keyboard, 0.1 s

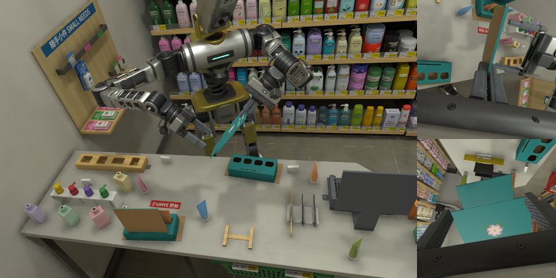R -124 731 782, 72 61 -32, 11 36 93, 110. L 16 658 793, -68 71 -19, -72 -61 33, 2. Base. Camera 1027, -10 68 72, 99 15 0

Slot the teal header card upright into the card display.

B 0 0 -0.8
